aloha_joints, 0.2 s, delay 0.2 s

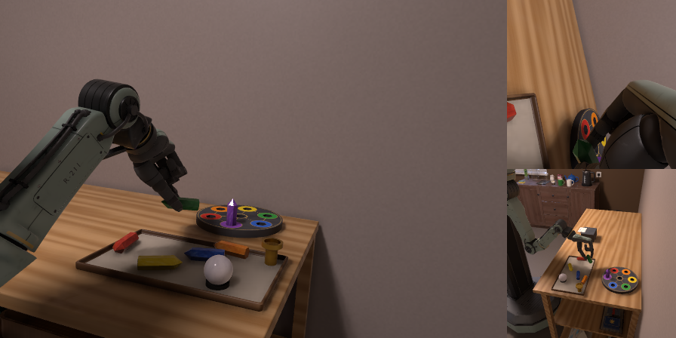R joints -5 10 126 9 -83 -50, 630 65 901, 48 -29 -83, 67 74 12, 9, tips 20 35 148, 21 74 150, 9 54 76, -13 52 67. Torso joints 547. Base. Camera 104 -469 1098, 82 54 -16, 56 -83 7
[-0.079, 0.174, 2.205, 0.151, -1.447, -0.866, 0.08, 0.020, 0.035, 0.148, 0.021, 0.074, 0.150, 0.009, 0.054, 0.076, -0.013, 0.052, 0.067, 0.547, 0.000, 0.000, 0.000]

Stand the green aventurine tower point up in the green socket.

[-0.048, 0.189, 2.179, 0.146, -1.296, -0.616, 0.00, 0.021, 0.050, 0.144, 0.023, 0.061, 0.146, 0.008, 0.053, 0.077, -0.013, 0.052, 0.068, 0.547, 0.000, 0.000, 0.000]
